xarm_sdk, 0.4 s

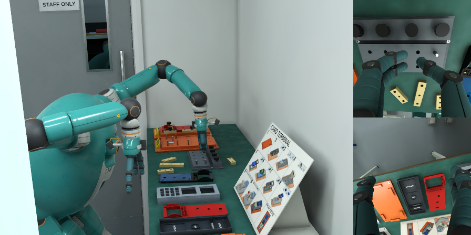R 326 -368 171, 0 1 -100, 0 100 1, 126, tips 0 -75 146, 12 74 147, -12 74 147. L 513 237 73, 6 6 -100, 13 -99 -5, 15, tips 0 16 145, 12 -16 147, -12 -15 146. Base. Camera 640 -1674 720, -12 96 -25, 99 12 -4
right.set_servo_cartesian([325.6, -367.9, 170.6, 179.3, -0.1, 179.9])
right.set_gripper_position(850)
right.move_thumb(0.0, -74.9, 145.6)
right.move_index(11.5, 73.6, 146.7)
right.move_middle(-11.5, 73.6, 146.7)
left.set_servo_cartesian([512.7, 236.6, 73.5, -176.9, -4.0, 7.2])
left.set_gripper_position(98)
left.move_thumb(0.0, 16.2, 145.2)
left.move_index(11.5, -15.5, 146.6)
left.move_middle(-11.5, -15.2, 146.4)
base.move(0.0, 0.0, 0.0)

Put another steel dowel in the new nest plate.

right.set_servo_cartesian([325.7, -367.8, 170.7, 179.2, -0.1, 179.9])
left.set_servo_cartesian([516.2, 186.4, 58.1, -177.0, -4.2, 4.8])
left.set_gripper_position(100)
left.move_thumb(0.0, 16.3, 145.2)
left.move_index(11.5, -16.2, 146.4)
left.move_middle(-11.5, -14.6, 146.0)
base.move(0.0, -0.1, 0.0)
